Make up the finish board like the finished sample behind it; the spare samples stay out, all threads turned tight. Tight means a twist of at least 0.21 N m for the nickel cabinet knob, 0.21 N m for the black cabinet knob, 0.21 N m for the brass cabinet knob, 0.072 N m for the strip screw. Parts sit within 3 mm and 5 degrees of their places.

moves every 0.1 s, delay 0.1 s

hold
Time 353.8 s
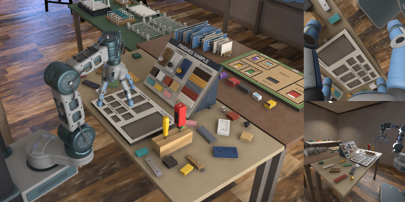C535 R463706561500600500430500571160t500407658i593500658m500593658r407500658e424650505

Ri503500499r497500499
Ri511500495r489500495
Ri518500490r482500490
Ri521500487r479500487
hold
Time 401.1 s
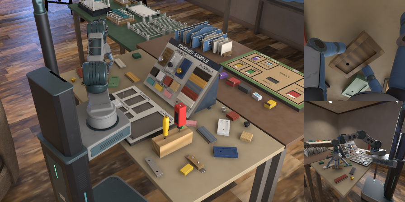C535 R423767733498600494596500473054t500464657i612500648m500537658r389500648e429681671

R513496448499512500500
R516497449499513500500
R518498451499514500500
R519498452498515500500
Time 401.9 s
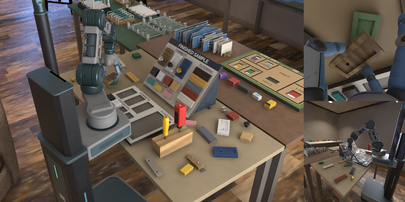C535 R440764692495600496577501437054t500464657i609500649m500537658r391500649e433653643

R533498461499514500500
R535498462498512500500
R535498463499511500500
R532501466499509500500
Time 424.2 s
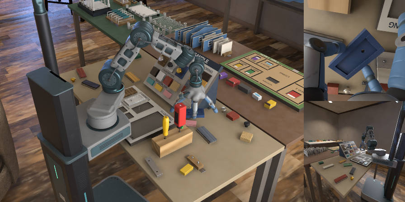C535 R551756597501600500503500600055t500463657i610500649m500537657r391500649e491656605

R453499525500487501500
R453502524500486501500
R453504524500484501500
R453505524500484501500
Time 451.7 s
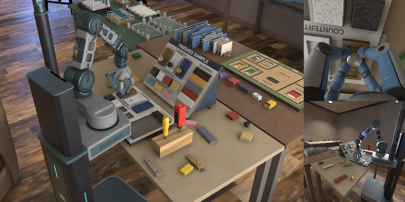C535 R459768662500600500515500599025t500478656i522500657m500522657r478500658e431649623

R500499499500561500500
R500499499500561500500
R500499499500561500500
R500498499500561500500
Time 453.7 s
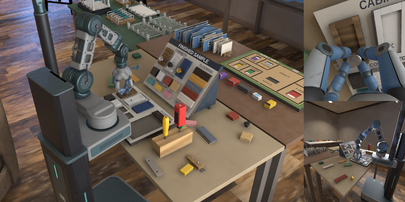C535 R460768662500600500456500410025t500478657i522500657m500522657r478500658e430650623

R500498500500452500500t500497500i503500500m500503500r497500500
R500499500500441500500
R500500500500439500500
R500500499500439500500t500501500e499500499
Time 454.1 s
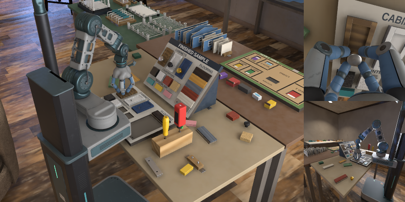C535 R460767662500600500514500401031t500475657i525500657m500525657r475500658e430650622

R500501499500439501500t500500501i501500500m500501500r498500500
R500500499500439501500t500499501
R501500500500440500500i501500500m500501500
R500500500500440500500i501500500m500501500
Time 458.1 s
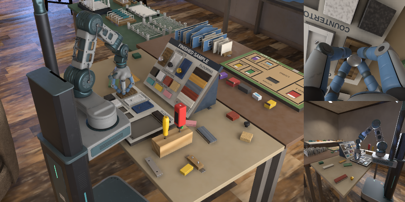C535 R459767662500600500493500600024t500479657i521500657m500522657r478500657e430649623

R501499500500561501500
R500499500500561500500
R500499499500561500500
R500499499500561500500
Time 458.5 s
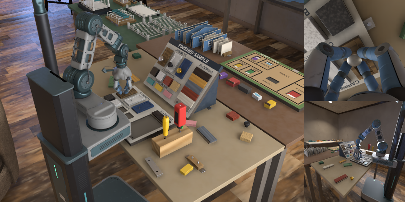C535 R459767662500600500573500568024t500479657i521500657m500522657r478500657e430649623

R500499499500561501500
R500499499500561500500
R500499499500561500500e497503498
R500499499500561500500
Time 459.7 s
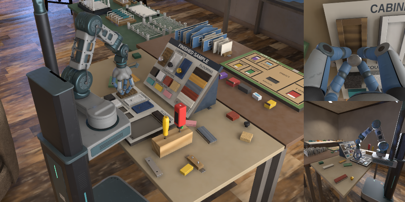C535 R460768662500600500466500406024t500479657i521500657m500522657r478500657e430650622

hold
hold
hold
hold
R500498500
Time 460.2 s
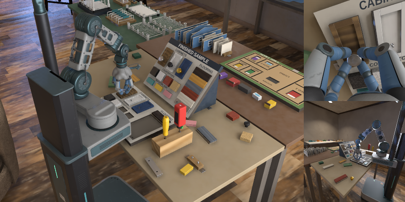C535 R460768662500600500456500410024t500479657i521500657m500522657r478500657e430651622

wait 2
R500498500500499500500t500507497i490500495m500489495r510500495
R500498500500493500500t500499500i501500500m500499500r501500500
R500498500500473500500t500498500i502500500m500502500r498500500
R500498499500452500500t500497500i503500500m500503500r497500500
R500499499500441500500
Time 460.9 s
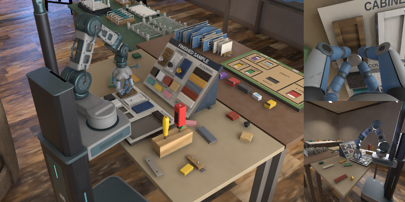C535 R460767662500600500472500404027t500477657i523500657m500523658r477500657e430650622

R500500500500439500500
R500500500500439500500t500499500i502500500m500502500
R500500500500439501500t500499500r499500500e500500499
R500500500500440501500t500498500
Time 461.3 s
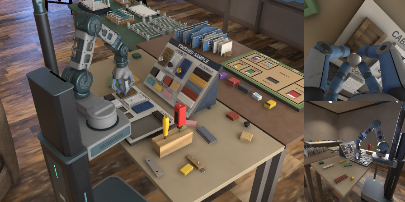C535 R460767662500600500556500417032t500475657i525500657m500525657r475500657e430649622

R500500500500440500500
R500500500500439500500i501500500
R500500499500439500500
R500500500500439500500e499502500
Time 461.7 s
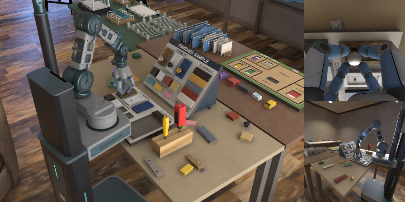C535 R460767662500600500600500492035t500473657i526500657m500527657r474500657e430649622

R500500500500440500500
R500500500500440500500
R501500500500439500500
R500500500500439500500
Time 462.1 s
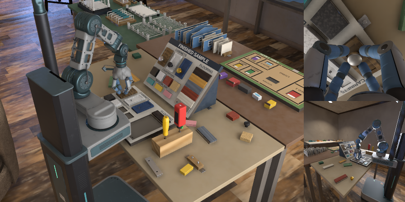C535 R459767662500600500569500572035t500473657i527500657m500527657r474500657e430649622

R499500500500439500500
R500500500500440500500
R501500500500440500500e499501499
R500500500500439500500
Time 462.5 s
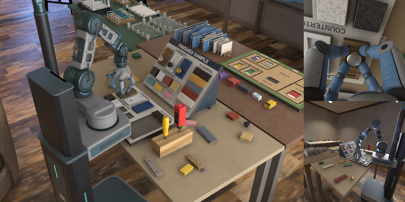C535 R459767662500600501486499599035t500473657i527500657m500527657r474500657e431649623

R499500499500439500500
R501500500499439500500
R501500500500439500500
R500499500500440500500
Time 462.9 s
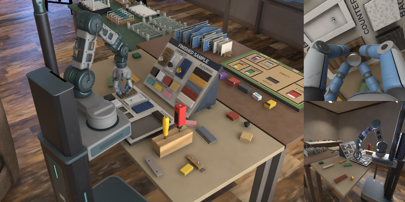C535 R460767662499600500414500551035t500473657i527500657m500527657r474500657e431649623

R500500500500440500500
R500500500500439500500e498501499
R500500500501443500500
R499499499501464500500
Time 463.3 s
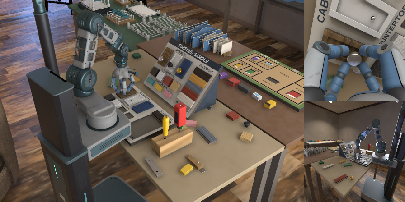C535 R460767662499600500406499465035t500473657i527500657m500527657r474500657e431648623

hold
hold
R500500500
hold
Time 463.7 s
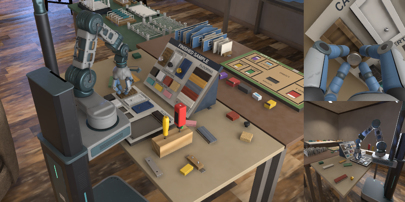C535 R459767662499600500422500437035t500473657i527500657m500527657r474500657e431648623

hold
hold
R501501500
hold
hold
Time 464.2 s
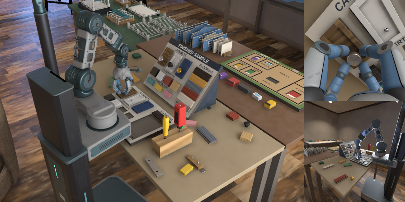C535 R460767662499600500422500438035t500473657i527500657m500527657r474500657e431648623

hold
R500500500500501500500t500504500i496500500m500495500r504500500
R500500500500507500500
R500500500500527500500t500504500i496500500m500495500
R500500500500548500500t500504500i496500500m500499500r499500500
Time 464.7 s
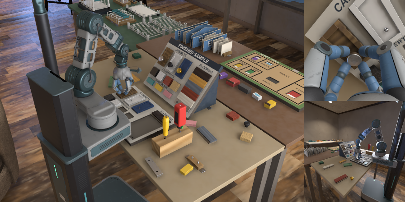C535 R460767662499600500419500441029t500476657i525500657m500524658r476500657e431648623

R500500500499558500500t500499500i496500500
R500500500499561500500t500501500i499500500m500498499r501500500
R500500500500561500500t500505497i492500496m500489495r509500496
R500500500500561500500t500511495i484500492m500481491r517500493
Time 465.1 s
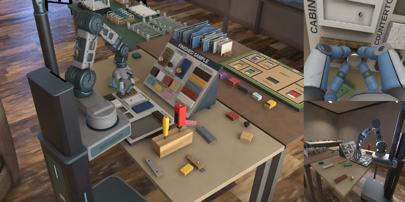C535 R460767662500600500401500515028t500476657i523500658m500524658r475500657e431648623

R500500500500561500500t500514494i479500489m500477489r521500490
R501500500500561500500e497503498
R501499500500561500500t500512494m500479489
R501499500500560500500
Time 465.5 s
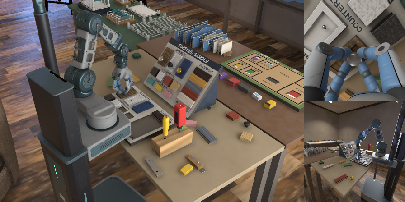C535 R460767662500600500450500587024t500479657i521500657m500522657r478500656e431649623

R501500500500560500500
R501499500500561500500
R501499500500561500500
R501499500500561500500
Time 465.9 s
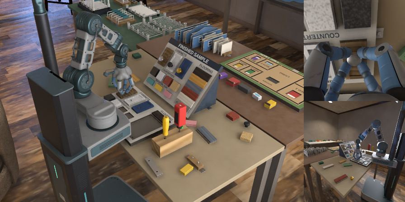C535 R459767662500600500536500593024t500479656i521500657m500521657r478500656e430649623

R501499500500561500500
R501499500500561500500
R501499499500561500500e498502498
R501499499500561500500
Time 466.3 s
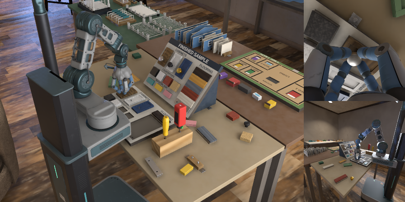C535 R460767662500600500595500530024t500479656i521500657m500521657r478500656e430649623

R500499499500561500500
R500499499500561500500
R500499499500561500500
R500499499500560500500
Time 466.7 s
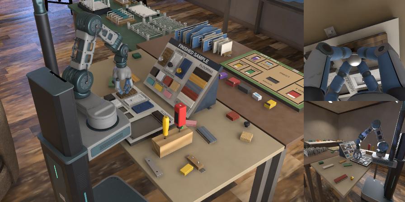C535 R460767662500600500583500444024t500479656i521500657m500521657r478500656e430650623

R500499499500560500500
R500499499500561500500e497502497
R500499500500561500500
R500499500500557500500
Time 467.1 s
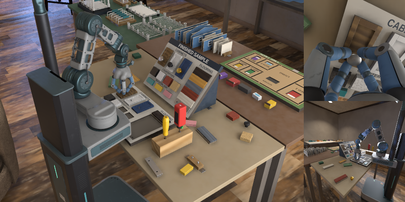C535 R460767662500600500508500400024t500479656i521500657m500521657r478500656e430650622

R500499500500536500500
hold
Rt500510496i484500492m501482491r516500492
R500499500500500500500t500508497i487500494m501485493r513500494
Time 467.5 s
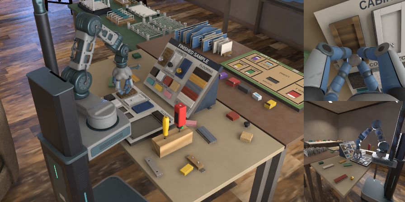C535 R460767662500600500456500410024t500479656i521500657m500521657r478500656e430650622

Rm501485493
Rm501485493
Rm501485493
Rm501485493
Rm502485493
Rm502485493
Rm502485493
Rm502485493
Rm502485493
Rm502485493
R500498500500499500500t500504498i493500497m501492497r507500497
R500498500500498500500t500499500i499500500m500499500r499500500
R500499500500484500500t500498500i502500500m500502500r498500500
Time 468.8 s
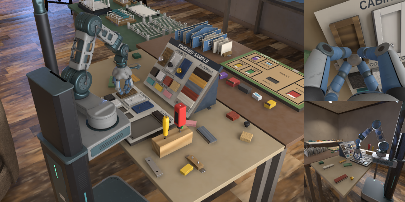C535 R460767662500600500457500410025t500478657i522500657m500522658r478500657e430650622

R500499500500461500500t500497500i503500500m500503500r497500500
R500500500500445500500
R500500499500440500500r499500500
R500500500501439500500t500499500i502500500m500502500r499500500e498500497
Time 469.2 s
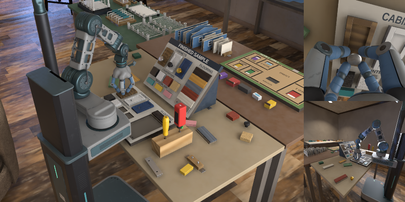C535 R460767662500600500515500401031t500475657i525500657m500525658r475500657e430650622

R500500500501440500500
R500500499500440500500t500499501r499500501
R501500500500439500500i501500500
R500500500500439500500
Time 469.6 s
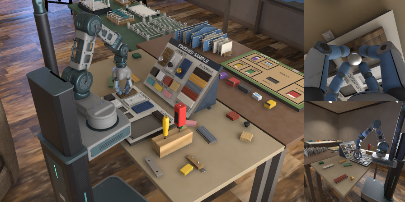C535 R460767662500600500586500449033t500474657i526500657m500526658r474500657e430650622

R500500500500439500500t500499500r499500500
R500500500500439500500e500500500
R500500500500440500500
R500499499500440500500
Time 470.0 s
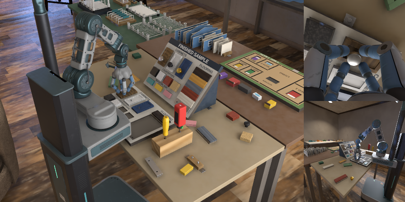C535 R460767662500600501593500536035t500473658i527500657m500527658r473500658e430649622

R500500500499439500500
R500500500499439500500e498502500
R500500500500439500500
R500500499500440500500
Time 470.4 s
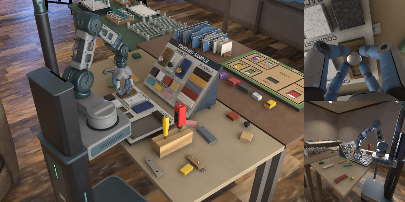C535 R459767662500600500530500595035t500473658i527500657m500527658r473500658e430649622

R501500500500440500500
R500500501500439500500
R499500500500439500500
R500500500500440500500
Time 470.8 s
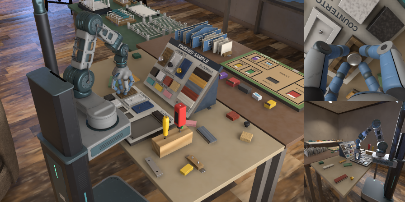C535 R459767662500600500445500583035t500473658i527500657m500527658r473500658e430649623

R501499500500440500500
R500499500500439500500e498502499
R500500499500439500500
R500500499500439500500
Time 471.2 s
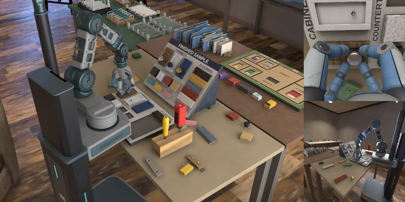C535 R459767662500600500400500509035t500473658i527500657m500527658r473500658e431649623

R501500500500440500500
R500500500500453500500
R499500500500476500500
R500500500
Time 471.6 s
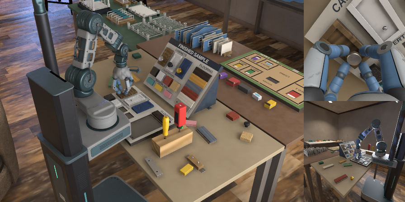C535 R459767662500600500421500439035t500473658i527500657m500527658r473500658e431648623

hold
hold
hold
R500501500500502500500t500505500i495500500m500494500r505500500
R500502500500507500500
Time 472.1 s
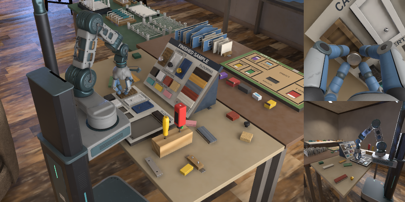C535 R459767662500600500422500437035t500473658i527500657m500527658r473500658e431648623

R500501500500527500500t500505500i495500500m500494500r505500500
R500500500500548500500t500501500i495500500m500499500
R500500500500559500500t500505498i493500497m500491496r508500497
R500500500500561500500t500511494i485500492m500483491r516500492
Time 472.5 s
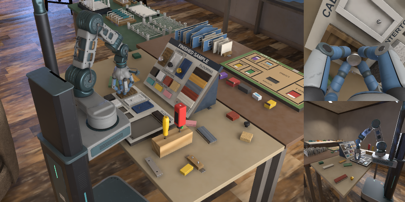C535 R459767662500600500404500471027t500476658i523500658m500523659r476500658e431648623

R500500500500561500500t500515492i479500488m500477487r522500488
R500500500500561500500t500514493m500478488e497503498
R500500500500561500500
R500499500500561500500m500479489
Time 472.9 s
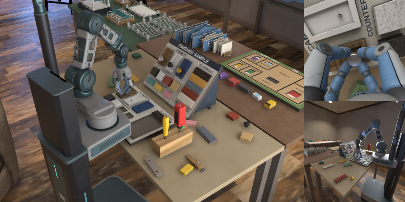C535 R459768662500600500417500556024t500478657i521500657m500521657r478500657e431649623

R501499500500560500500
R500499499500560500500
R500499499500561500500
R500499499500561500500
